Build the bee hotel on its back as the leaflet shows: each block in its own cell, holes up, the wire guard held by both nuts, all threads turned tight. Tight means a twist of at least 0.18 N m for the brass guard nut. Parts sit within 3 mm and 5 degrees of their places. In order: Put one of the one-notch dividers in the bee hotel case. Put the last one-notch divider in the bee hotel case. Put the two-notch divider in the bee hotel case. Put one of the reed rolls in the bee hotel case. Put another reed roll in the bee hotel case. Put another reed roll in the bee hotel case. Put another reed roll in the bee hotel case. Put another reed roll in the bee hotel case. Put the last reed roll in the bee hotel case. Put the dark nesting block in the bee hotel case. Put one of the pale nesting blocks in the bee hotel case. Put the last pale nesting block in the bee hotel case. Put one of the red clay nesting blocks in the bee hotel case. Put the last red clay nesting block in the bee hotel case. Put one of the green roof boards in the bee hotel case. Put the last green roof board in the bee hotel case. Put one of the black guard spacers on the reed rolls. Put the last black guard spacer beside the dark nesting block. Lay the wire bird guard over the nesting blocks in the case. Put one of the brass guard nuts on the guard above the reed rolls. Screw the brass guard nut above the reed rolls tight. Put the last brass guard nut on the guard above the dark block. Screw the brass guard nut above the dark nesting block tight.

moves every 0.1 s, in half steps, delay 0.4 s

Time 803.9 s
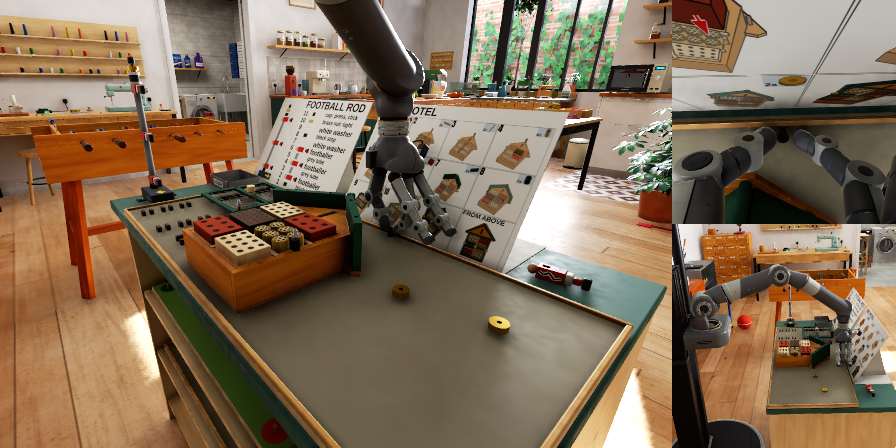C522 R530568424503600496559495420015t500480675i530620661m500519678r470620661e473449362

R502508498498500500500t500504499i500500499m500494498r500501499
Rt500509497i500494505m500486495r500495504
Rt500511496i500493506m500484493r500493506
R503500495t500509497i500492506m500487495r500492506
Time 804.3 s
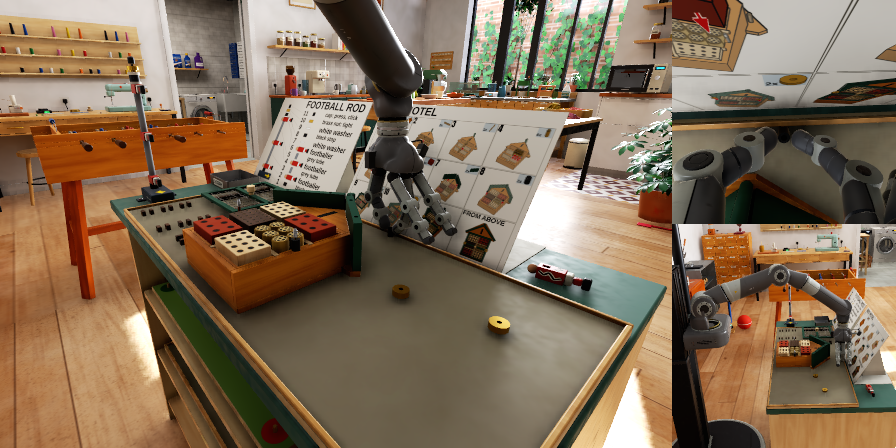C522 R530568424504600496559495419012t500482675i530624658m500517678r470623659e473448362

R501488496t500505499i500492506m500494498r500492506
R500478498t500503499i500492506m500496499r500492506
R500470500i500493505r500492505
R500478500t500497501i500512491m500505502r500512491
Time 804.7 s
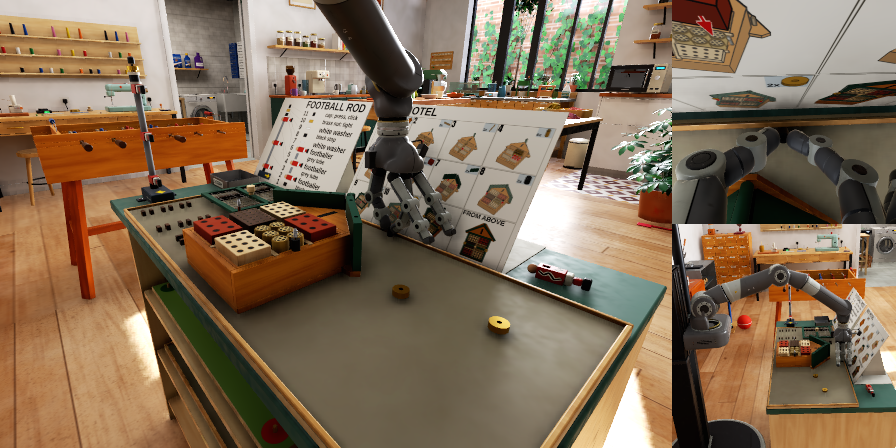C522 R530568424503600496559495419006t500484675i530621660m500513677r470622660e473448362

R500490500
hold
hold
R500484500500498500500r500503497e505488491
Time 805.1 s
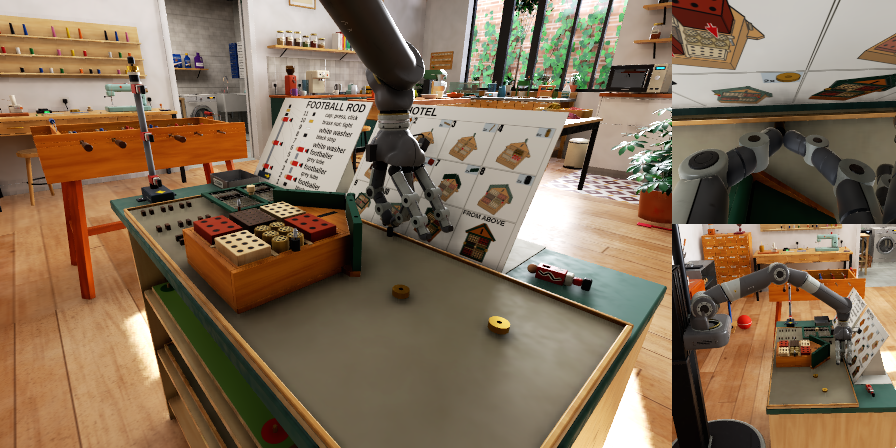C522 R530564424504600496559494419000t500487674i530611668m500509676r470611668e472446362

R498466498500494500500
R489442498502488500500
R477428496502484498500
R456426491500480498500
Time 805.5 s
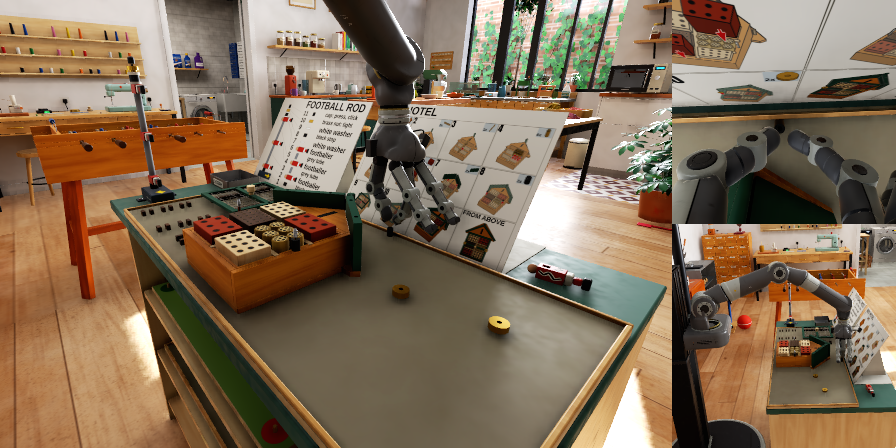C522 R530563424504600495559494419007t500484675i530624658m500514678r470622659e472445361

R437436486500476498500
R421454484500476498500
R410472482500476498500
R406490482502474498500
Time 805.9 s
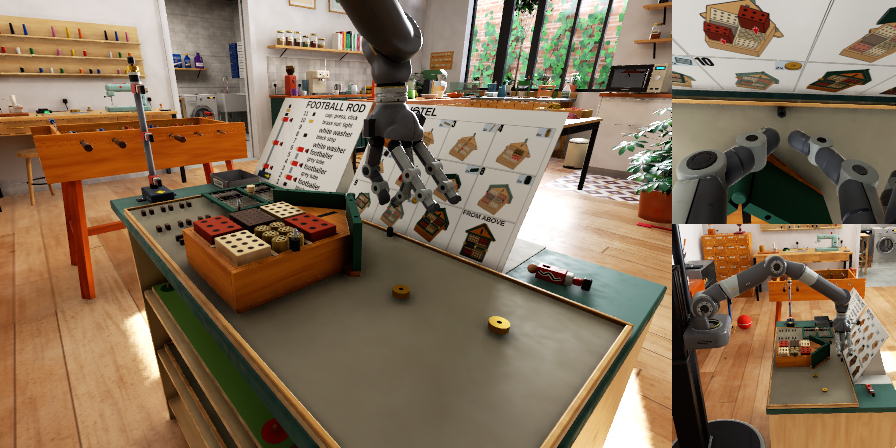C522 R528551423505600497565495424007t500483676i530624657m500514678r470622659e470434358

R406498480502474498500
R406500480500474500500
R404500483500472500500
R404500481502474500500
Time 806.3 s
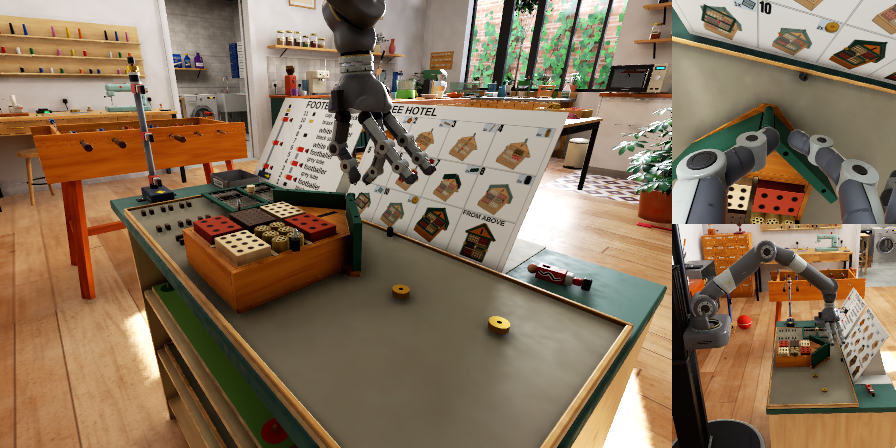C522 R511541420508600499578493438008t500483676i530624657m500514678r470622659e459417352

R405498479502476500500
R406500480502476498500
R406502482502476498500
R410504482500480500500
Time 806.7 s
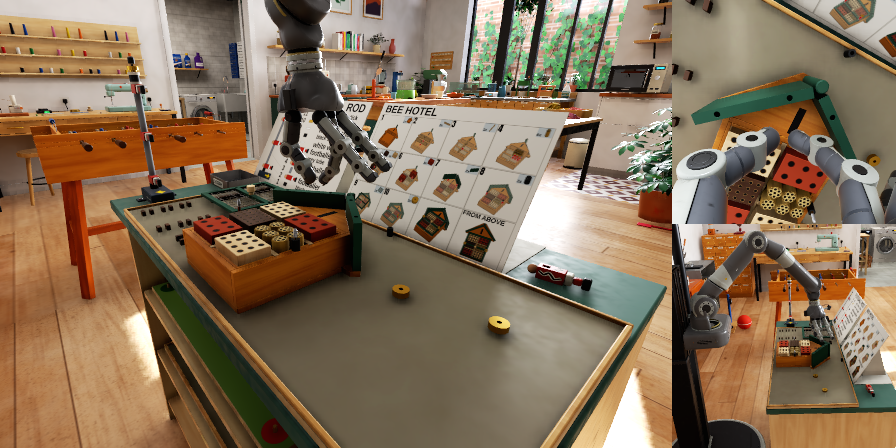C522 R490541416509600502589493456008t500483676i530624657m500514678r470622659e450407347

R420504482500484500500
R446510488500488500500
R471516494500494502500
R489514498e509504503
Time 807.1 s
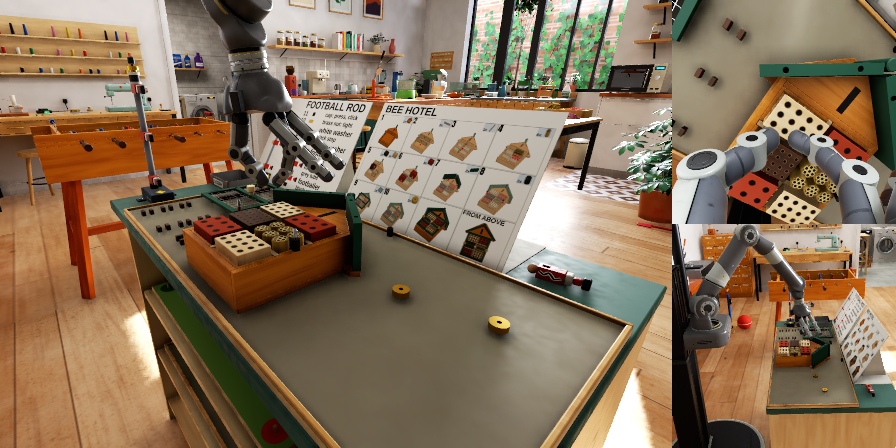C522 R468541411510599506596492473008t500483676i530624657m500514678r470622659e440400343

hold
hold
hold
R502496502
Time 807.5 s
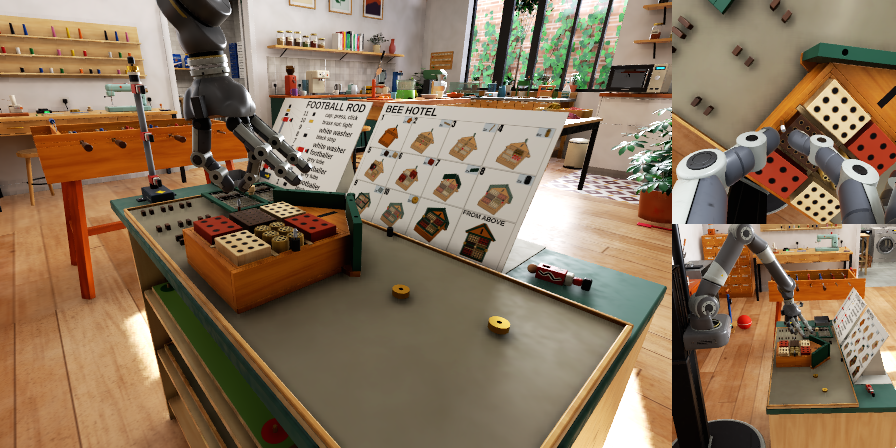C522 R456543408510599508598492482008t500483676i530624657m500514678r470622659e435398342

R504494501
R504502499
R502512500
R500510500
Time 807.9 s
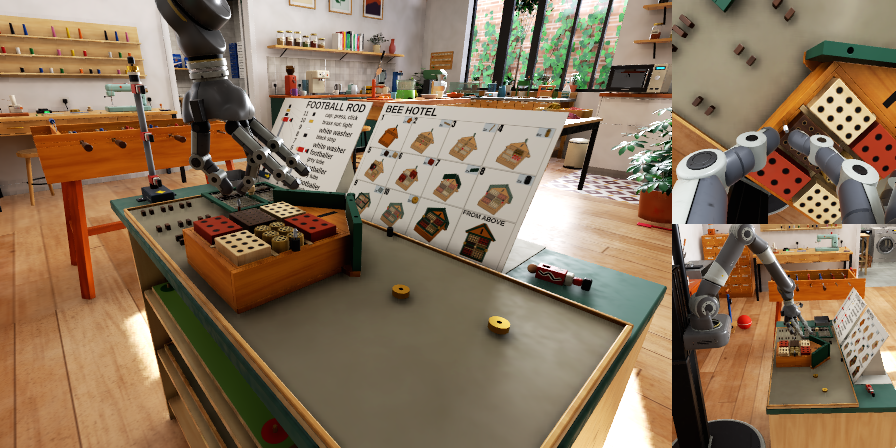C522 R455544408509599508598493482008t500483676i530624657m500514678r470622659e436398342

hold
hold
R500500500
R502498500t500495500m500505500
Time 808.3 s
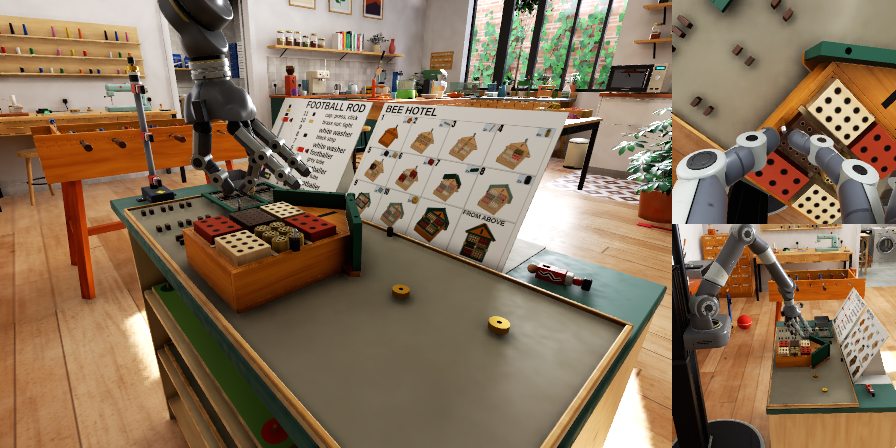C522 R456544408509599508598493482008t500483676i530624657m500514678r470622659e436399342

R506488501500502500500t500492500m500508500
R517478503500504500500
R544478509498508500500
R569482513498514500500
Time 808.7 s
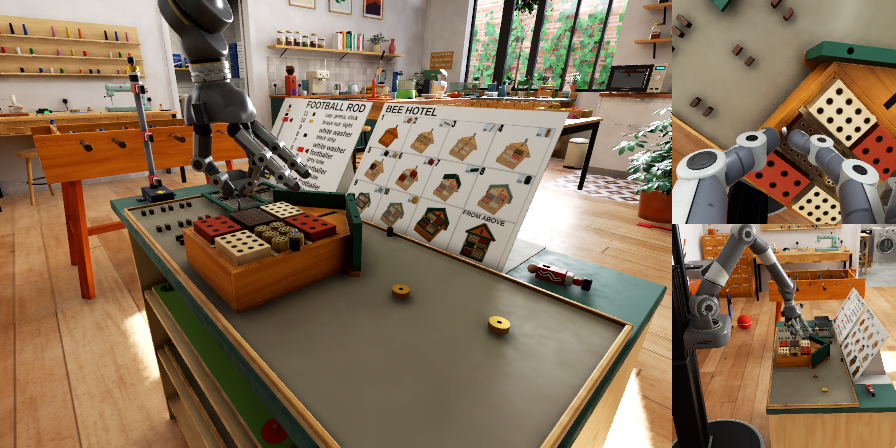C522 R456545408509599507598493482008t500483676i530624657m500514678r470622659e436399342

R586488517498518500500
R592494518498520502500
R592498520498520502500
R592500520496520501500
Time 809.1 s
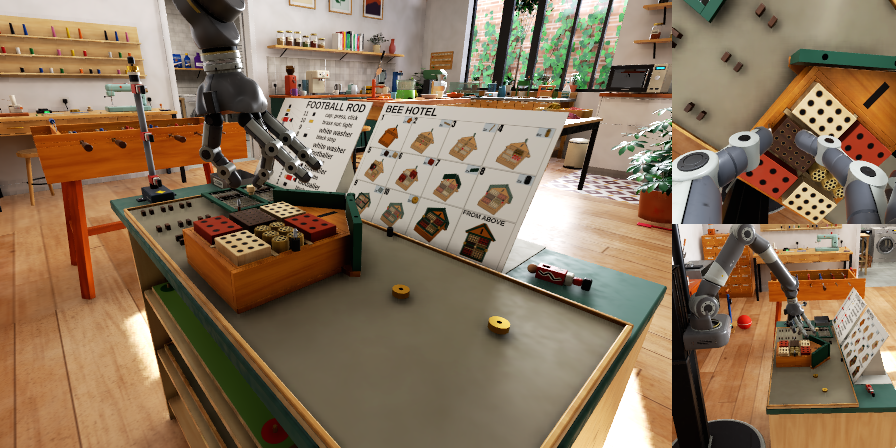C522 R463540410509599506597492477022t500476676i530624657m500522678r470622659e438398341

R592500520496522501500
R594500520498524502500
R594500520498522502500
R594502518498522500500
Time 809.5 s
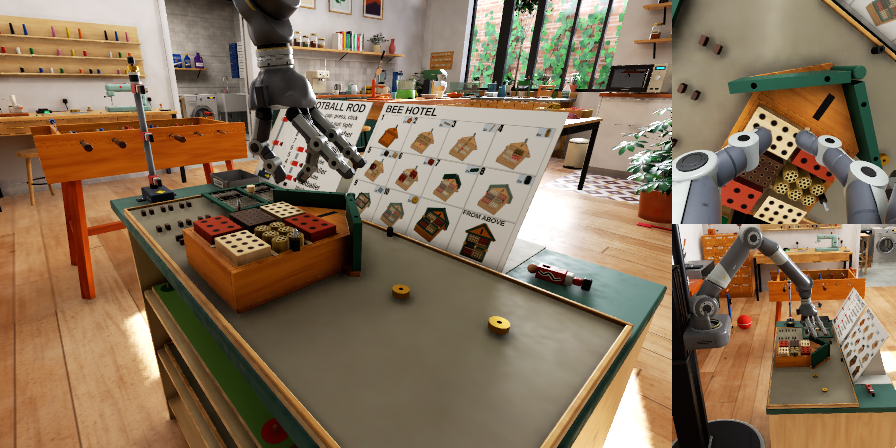C522 R483539414509600503593493463023t500476676i530624657m500522678r470622659e446403344

R592508518500522500500
R590516520500522502500e552560520
R584534517498522502500e552570522
R571554515498520500500
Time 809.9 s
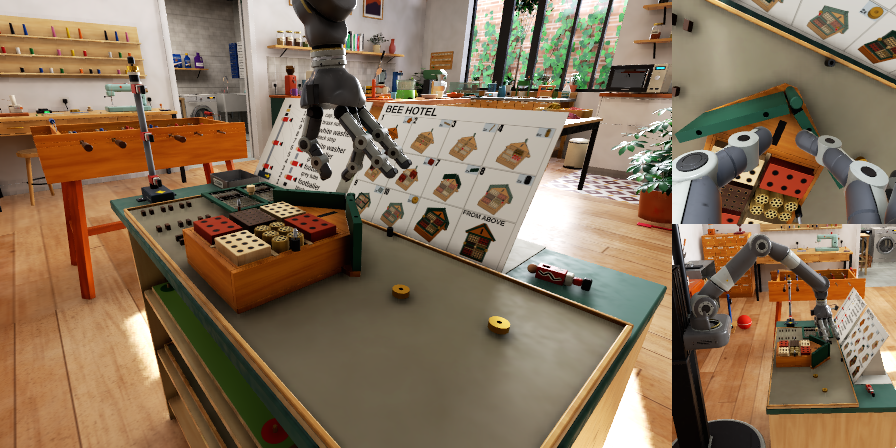C522 R504539419507600499585494447023t500476676i530624657m500522678r470622659e455412350

R550568510500518500500
R529572506502516500500
R514558502502510500500
R504538501500506500500
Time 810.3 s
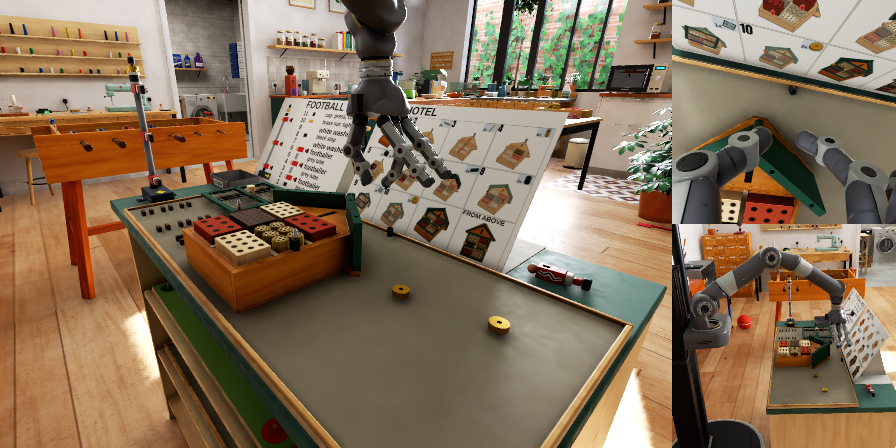C522 R523545423505600496575494434023t500476676i530624657m500522678r470622659e466426355

R500518502
hold
hold
hold
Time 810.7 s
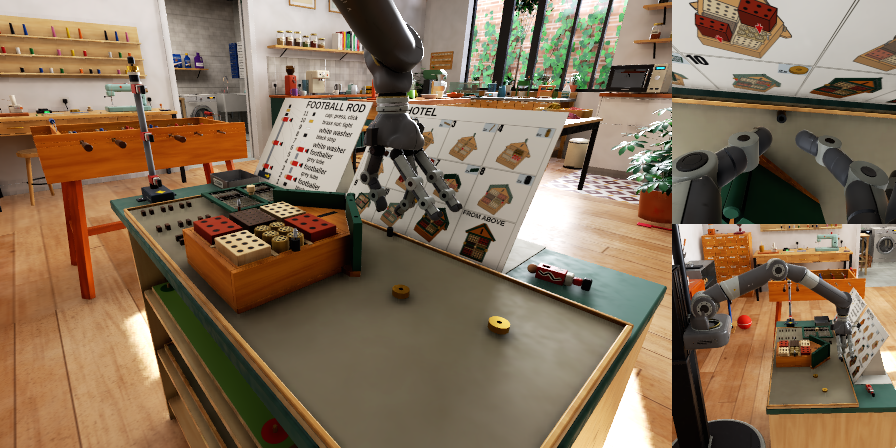C522 R529559424503600495567494426023t500476676i530624657m500522678r470622659e472441360

R500510500t500503500m500497500r500503498
R500520500t500503499i500499500m500494498r500502498
R502530500502500500500t500502500i500500499m500498500r500502498
R502534500t500504499i500499501m500494498r500499500
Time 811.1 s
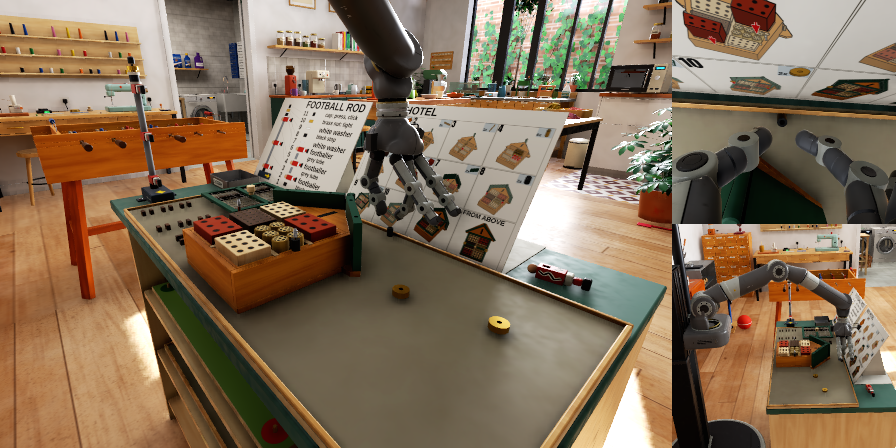C522 R529560424504600495567494426023t500476676i530624657m500522678r470622659e472443360

R500532498t500501501i500502499m500501501r500501499
R500522500t500503499i500499501m500496499r500499501
R500510500t500499501i500500499m500503502r500502499
hold
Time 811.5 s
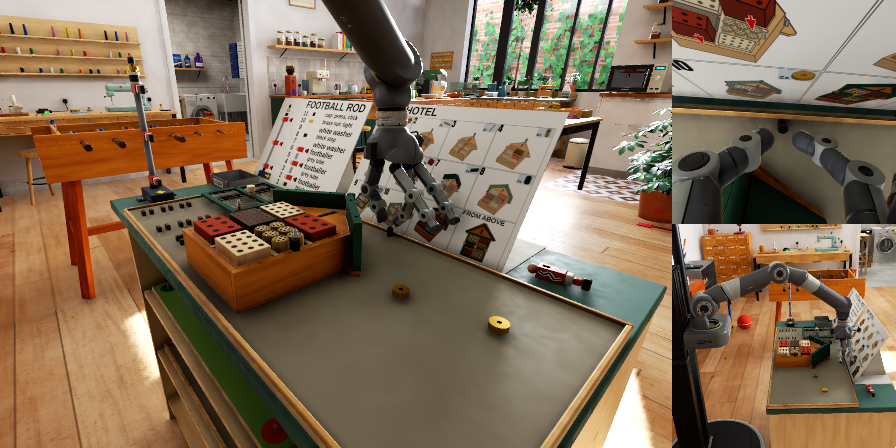C522 R529565424504600496567494426017t500478675i530623658m500519677r470624657e473445361

Ri500505496m500503501
R500500500t500503500i500505496m500496500
Rt500501500m500498500
Rt500506498i500501499m500490497r500498501
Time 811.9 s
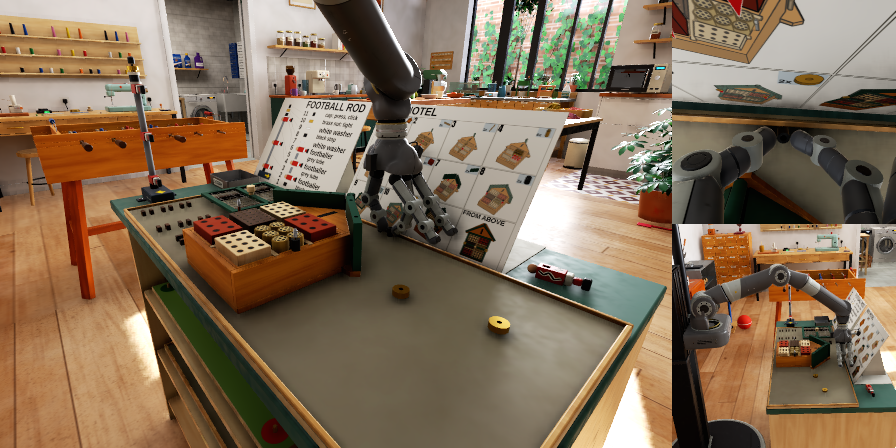C522 R529569424504600496567495426014t500480675i530621660m500517677r470624657e474448362

Rt500503500i500501499m500497500r500499500
Rt500505498i500499500m500492497r500499501
Rt500509497i500495504m500486494r500495504
R500498500t500512495i500493506m500481491r500492506
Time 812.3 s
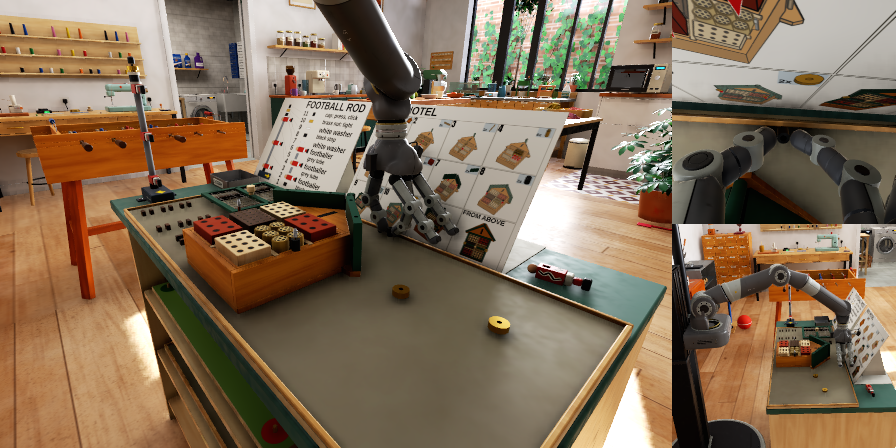C522 R529569424504600496567495426013t500480676i530624658m500517678r470625657e474448362

R500488500t500510496i500492506m500484493r500492506
R500476498t500510496i500492506r500492506
R500472498i500492506m500485494r500492505
R500474500i500492505m500486494r500492505
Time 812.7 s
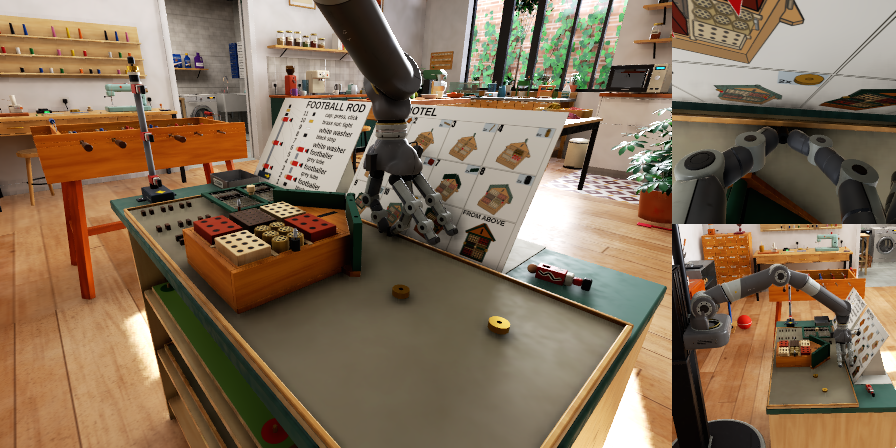C522 R529569424504600496567495426007t500482675i530621660m500513677r470621660e474448362

R500484500i500492505r500492505
Rt500509497i500492505r500493504
Ri500492505r500493504
Ri500492504r500493504
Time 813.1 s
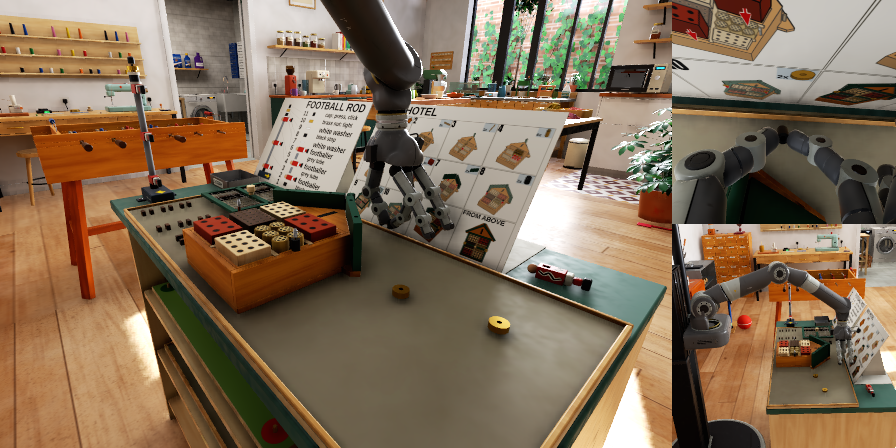C522 R529564424504600497567495426007t500483675i530612667m500513677r470610667e473445361

R500498500
R500484500500498500500t500508497i500496502m500487495r500494503
R498468500500496500500i500496501
R489446498500490500500i500497501m500488495r500496502
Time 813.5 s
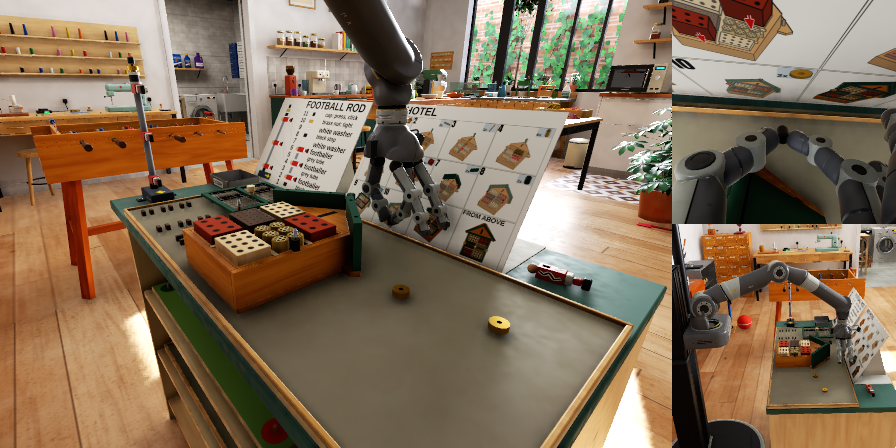C522 R529563424504600496567495426007t500483675i530602673m500513677r470602672e473444361

R477430496500486500500
R458424490500484500500
R439434487498482500500
R425454484498480500500
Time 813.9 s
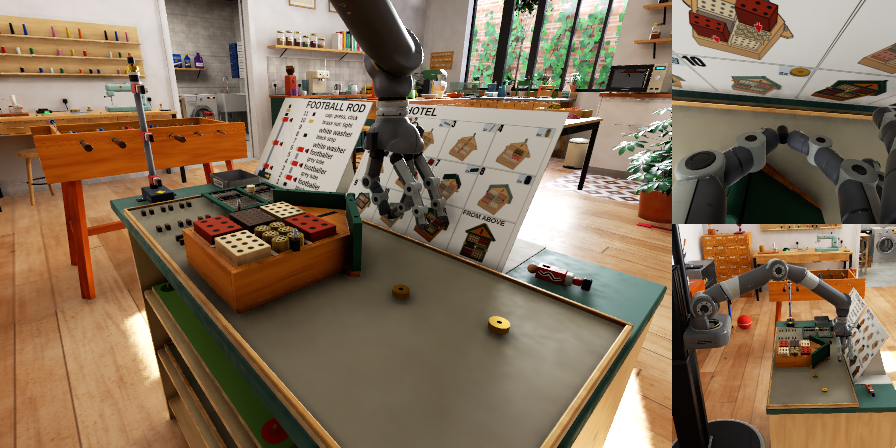C522 R529558424504600496569495428007t500483675i530595676m500513677r470596675e472441360

R414474481498478500500e461438474
R408488480498478500500
R408494480498478502500
R406498480498478502500
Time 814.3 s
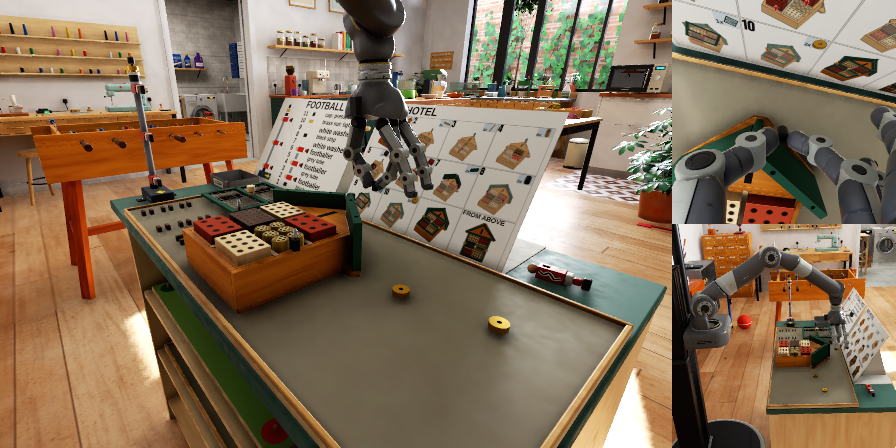C522 R518543421505600497578494437007t500483675i530594676m500513677r470594676e466426355

R408500480498480500500
R406500480500480500500t500507497m500489495
R406500480500480502500
R408500480498480502500
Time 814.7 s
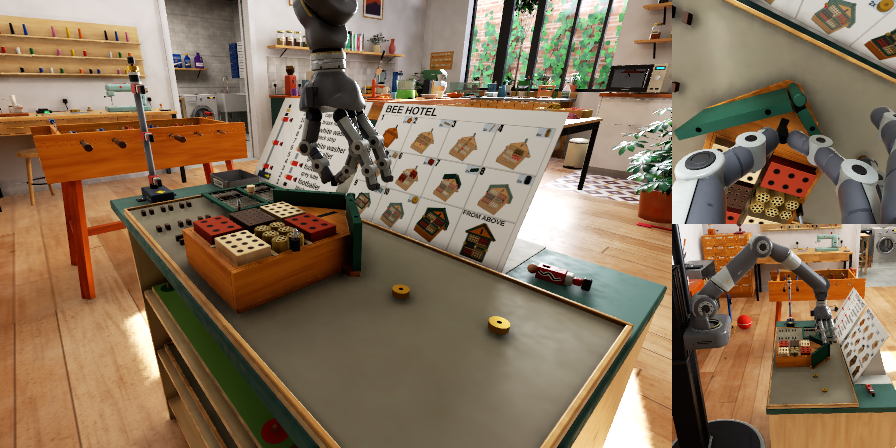C522 R500541417505600498586494450007t500483675i530594676m500513677r470594676e457413350

R410502480498480500500m500488495
R412504482500484500500t500508497m500487495
R420504482500486502500
R447510488498490502500
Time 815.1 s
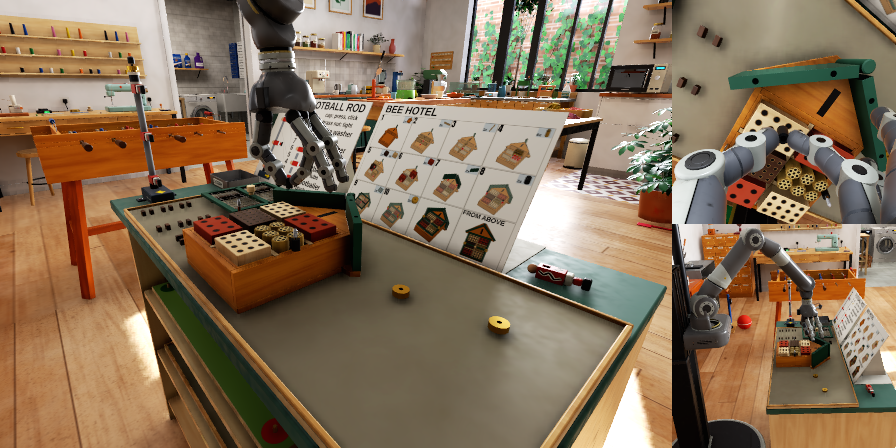C522 R477541412505600499594495466007t500483675i530594676m500513677r470594676e447405346

R475516494
R489514498
hold
hold
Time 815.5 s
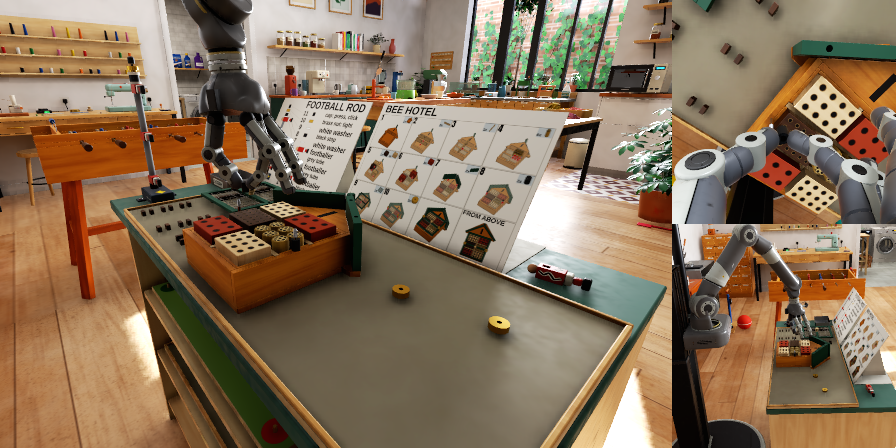C522 R459541408505600500597495478007t500483675i530594676m500513677r470594676e439400343

hold
R502502500
R502504500
R500510500
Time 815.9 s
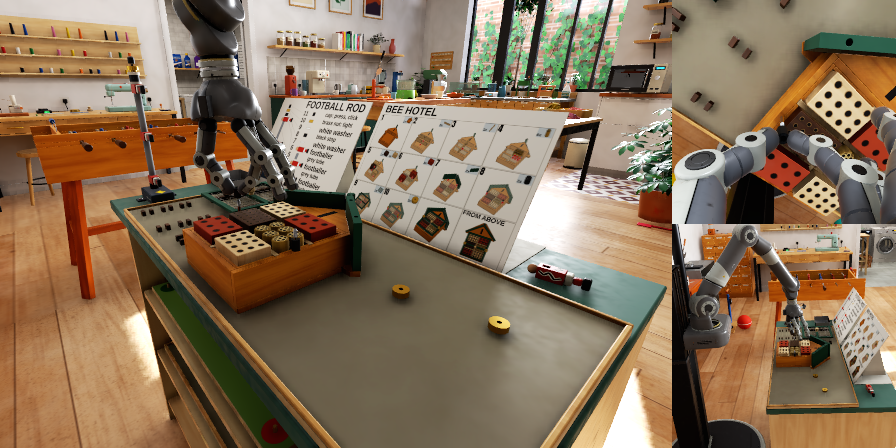C522 R457544408505600499598495479007t500483675i530594676m500513677r470594676e438401344

R500514500
R500510500
hold
hold
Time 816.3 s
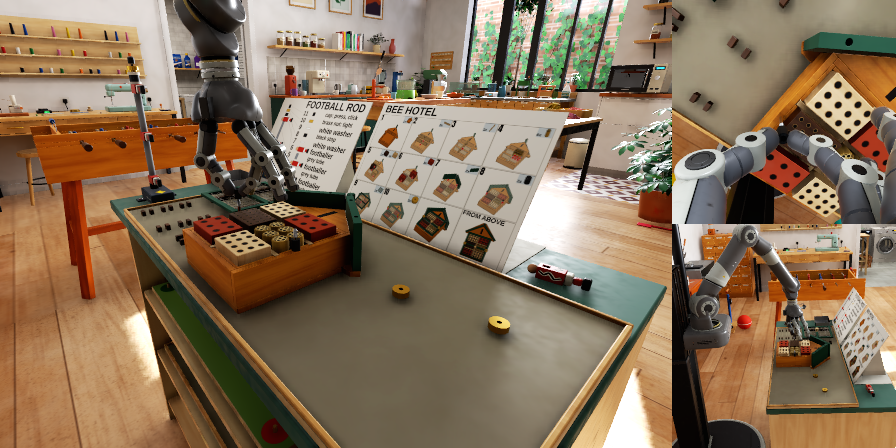C522 R457544408505600499598495479007t500483675i530594676m500513677r470594676e438401345

R500508498
R500516500
R500518500
R500514500t500506498m500491497
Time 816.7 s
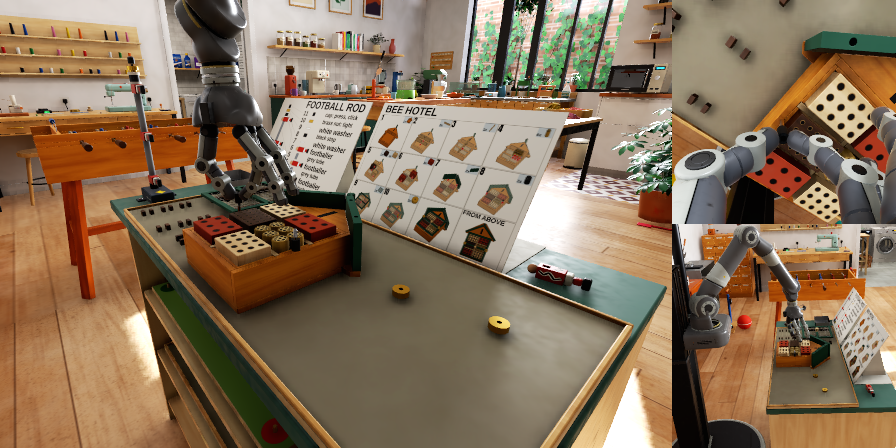C522 R457546408505600499598495479007t500483675i530594676m500513677r470594676e439402346

R500508500t500502499m500497499
Rt500499500m500501500
Rt500498500m500502500
Rt500497500m500502500
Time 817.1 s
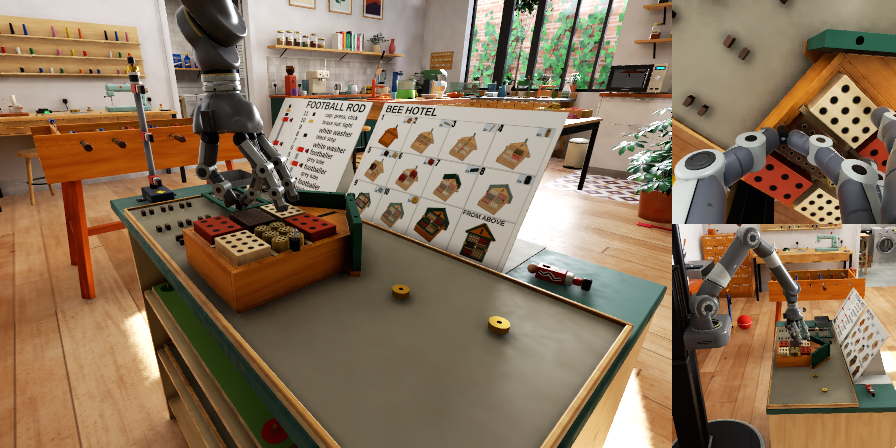C522 R457549408505600499598495479007t500483675i530594676m500513677r470594676e439404347

hold
hold
Ri500513493m500503500r500514493
Rt500499500i500520489r500517491
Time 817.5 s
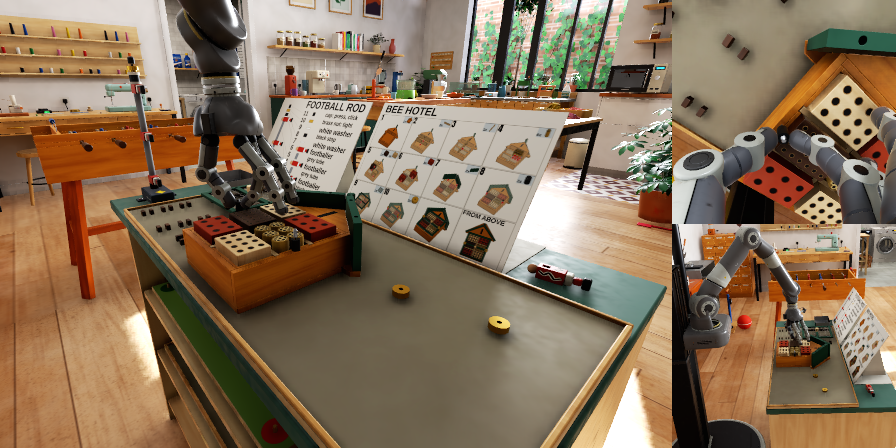C522 R457550408505600499598495479011t500481675i530594676m500515678r470594676e439404348

Rm500503500r500517490
Ri500514490r500516489
Ri500512491r500514490
Rr500510492
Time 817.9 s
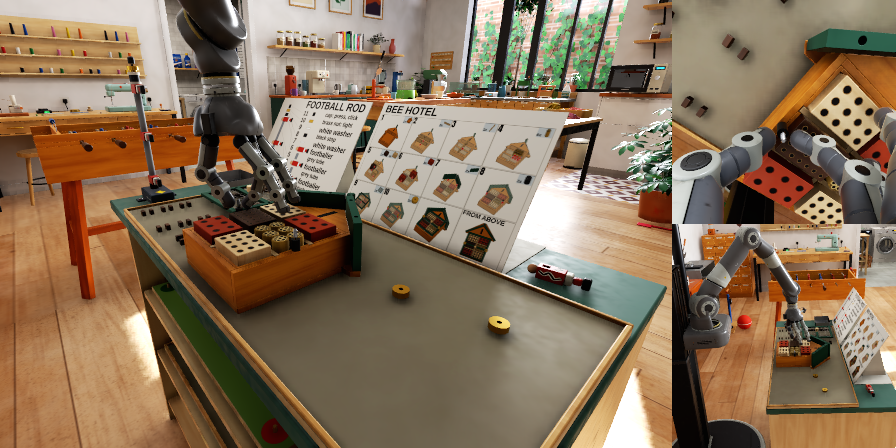C522 R457550408505600499598495479015t500479675i530601673m500517678r470601673e439404348

R500498500t500495500i500506495m500505500r500505495
R500484500t500491500m500509500
R499468504502500500500r500502498
R495466535i500501499
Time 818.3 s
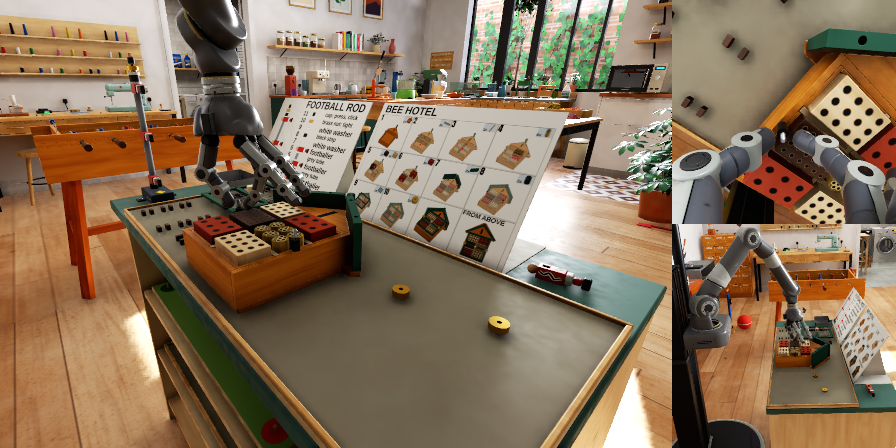C522 R457550408505600499598495479017t500479675i530620660m500519678r470621660e439404348

R489474569504500499500e499514516
R484486592504498499500
R485492598506498499500
R483496600506498499500
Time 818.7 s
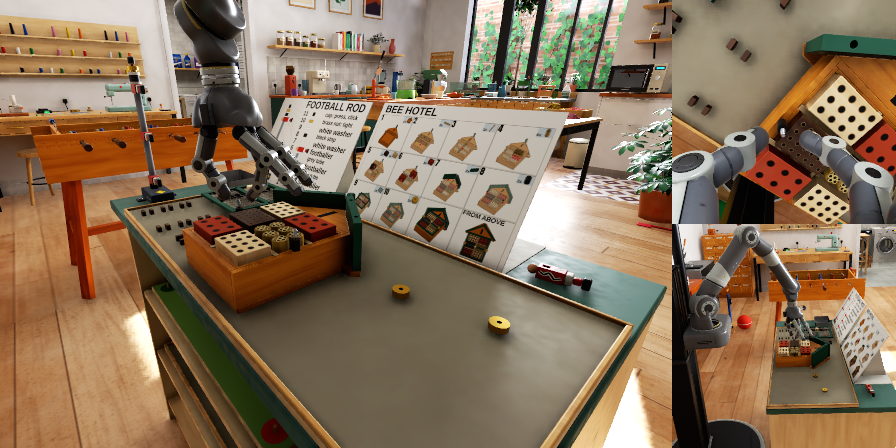C522 R456545409505600500598495479032t500471675i530624657m500527678r470624657e438402346

R483500600508498499500
R486500601508498499500
R485500600508498499500
R485500600508498499500
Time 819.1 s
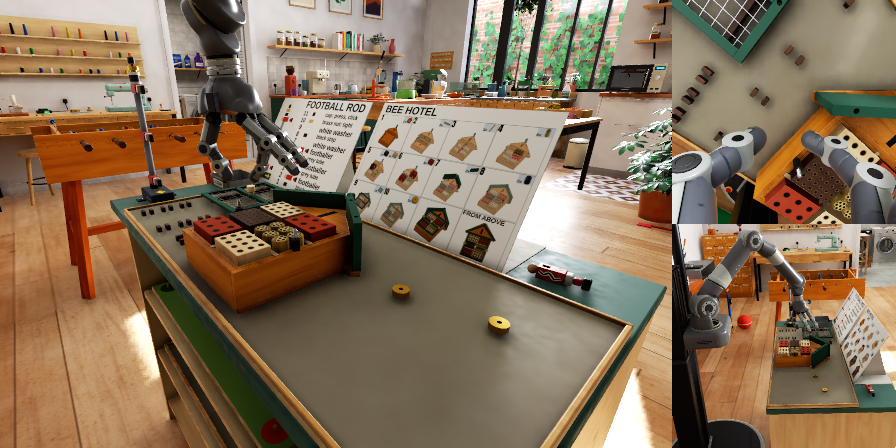C522 R453542429506600503598495480035t500470675i530624657m500528678r470625656e437408352

R483502600510500498500
R483506600510500498500
R485514596508498499500
R487530587508498499500
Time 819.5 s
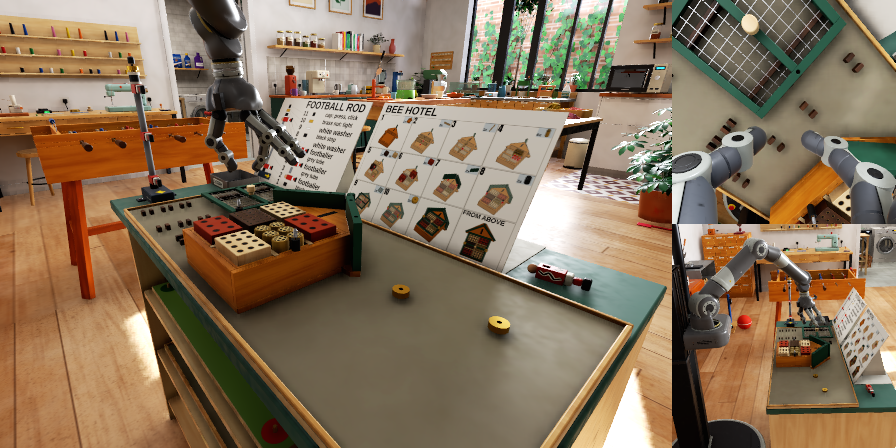C522 R449542452506600508598495481035t500470675i530624657m500528678r470625656e435419363

R489544573508498499500
R493544546
R497538519
R501520506504500499500
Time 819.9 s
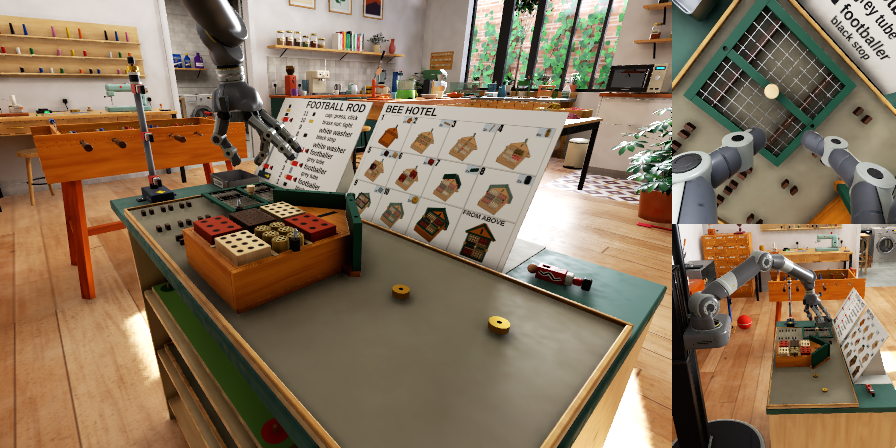C522 R446545474507599512598495481035t500470675i530624657m500528678r470625656e432436373

R502506502
hold
hold
R500498500
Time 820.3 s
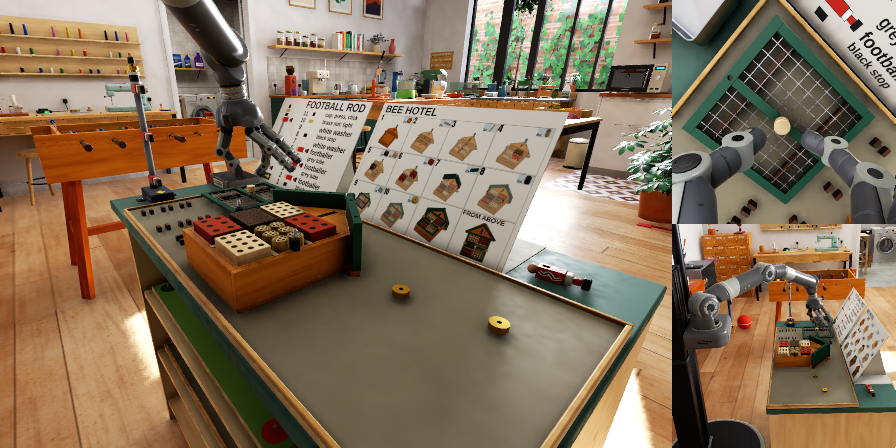C522 R444553482507599514598495482035t500470675i530624657m500528678r470625656e431453379

hold
hold
hold
R500510500t500501500m500498500r500500501
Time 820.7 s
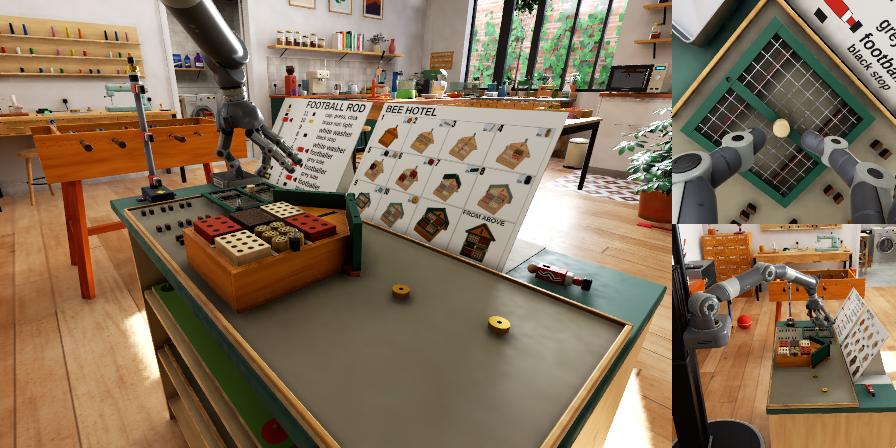C522 R445554482508598516598495482035t500470675i530624657m500528678r470625656e431453379

R500522500t500506499i500497503m500490498r500496503
R500536500t500501500i500501500m500497499r500499501
R500542500t500508498i500496504m500489496r500495504
R500536500t500500501i500501499m500503501r500502498
R500526500t500499501i500501499m500504502
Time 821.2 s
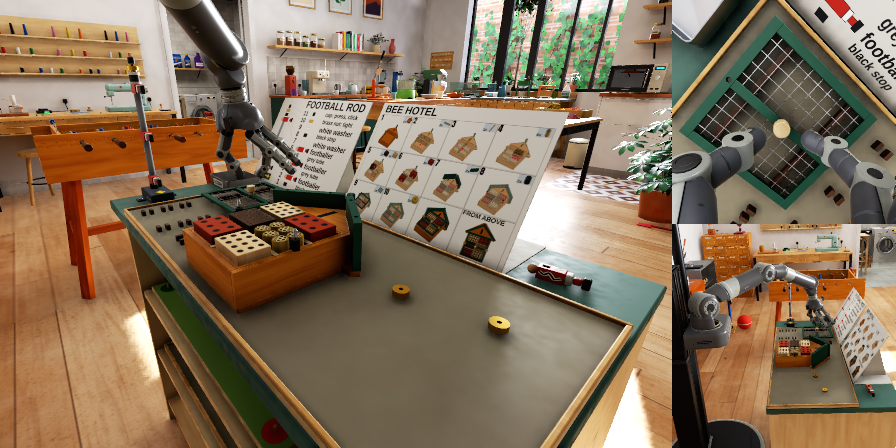C522 R444554482508598516598495482035t500470675i530624657m500528678r470625656e431453379

R500512500
Rr500502499
hold
Rt500504500m500496500
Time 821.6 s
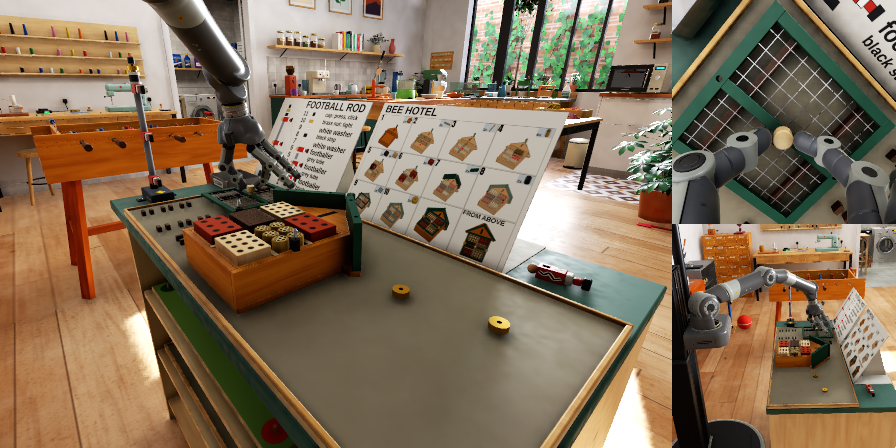C522 R444563483508598515598495482023t500475675i530622659m500521676r470622659e431459380

Rt500505500m500495500
Rm500495500
Rt500505500m500495500
Rt500505499i500499501m500492498r500499501
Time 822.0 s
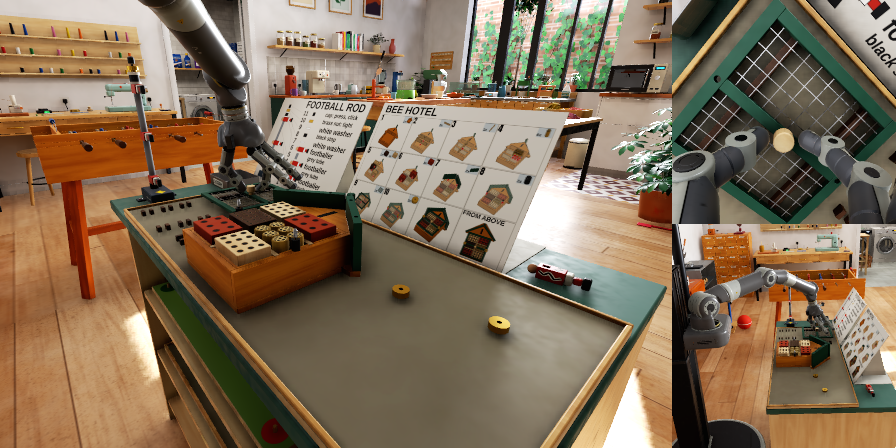C522 R444564483508598516598495482029t500473676i530624657m500525678r470626656e431460380

Rt500510496i500493506m500485494r500495504
Rt500511495m500482492r500491508
R500488500t500510496i500492506m500485494
R500474500t500510497i500492506r500492506
R500468498i500492506r500492506
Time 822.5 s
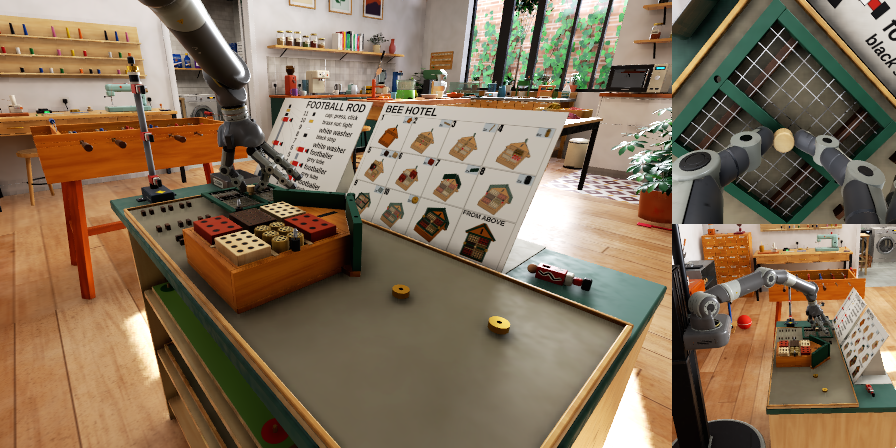C522 R444564483508598516598495482018t500478676i530624657m500519678r470625657e431460380

R500472498i500492505r500492506
R500484500i500492505r500492505
Ri500492505r500496503
Rt500509497i500492505m500486495
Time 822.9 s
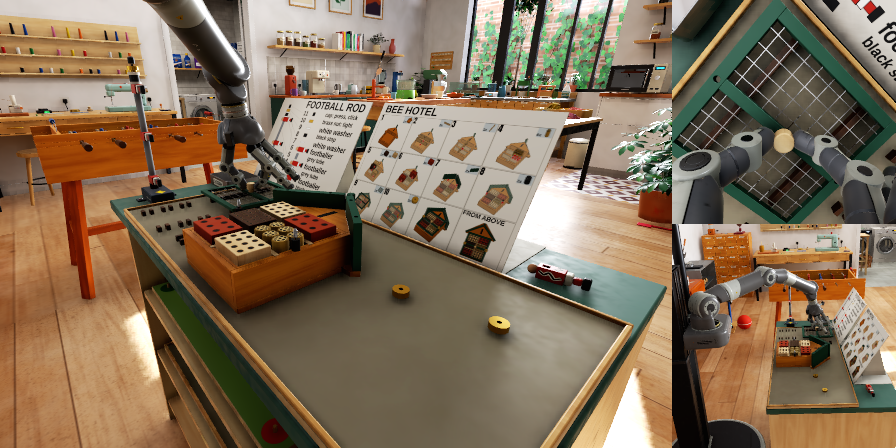C522 R444562483508598516598495482016t500479675i530615665m500518677r470616665e431458380

Ri500493504m500487495r500498501
R500496500i500496502r500500499
R502482498t500508497i500498501
R501464496i500498501m500488496
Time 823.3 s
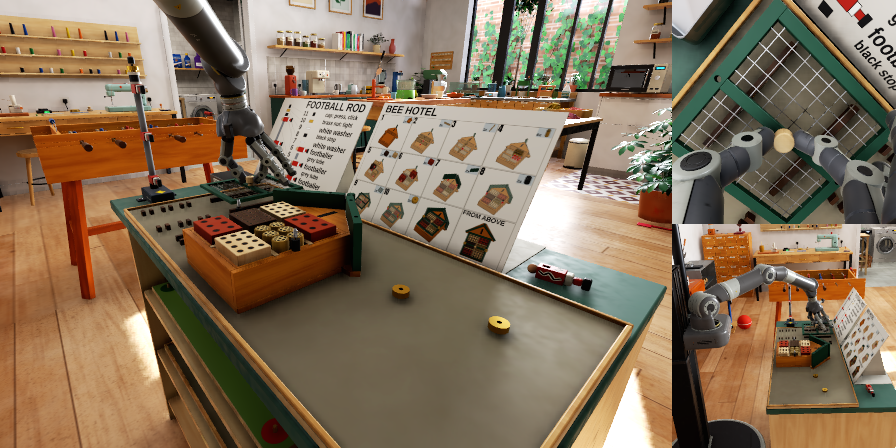C522 R444558482508598516598495482016t500479675i530605671m500518677r470606671e431455379

R505440483
R509426466e514418473
R517430443e520400462
R522448424i500499500m500488496e517396451
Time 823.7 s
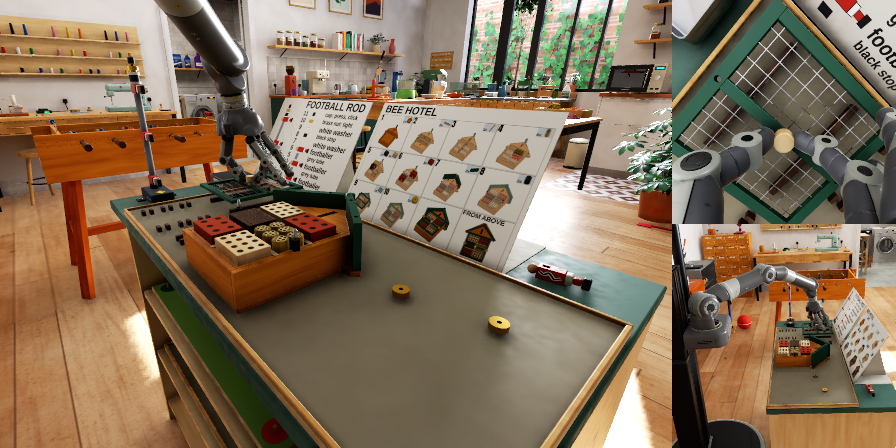C522 R444557482508598516598495482016t500479675i530599675m500518677r470602674e431454379

R524468411e516404447
R527484405498500502500t500507498i500499500e518418447
R529494400i500498501e518430449
R529498400
